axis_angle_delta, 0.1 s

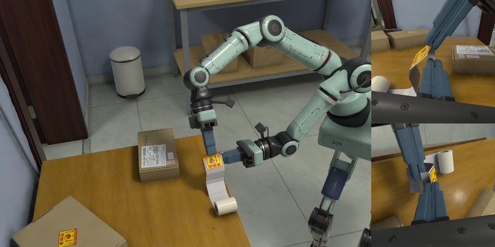R 451 -398 131, 39 45 -81, 53 61 59, 0. L 432 -377 90, 76 -65 0, -63 -74 -21, 0. Camera 1183 48 875, -65 -47 -60, -55 83 -6

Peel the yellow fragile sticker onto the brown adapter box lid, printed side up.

right position: 0.1 0.1 0.1; rotation: 0.64 0.76 0.13 0.1; gripper: 0.0
left position: 0.0 0.0 0.0; rotation: -0.70 -0.71 -0.04 0.1; gripper: 0.0
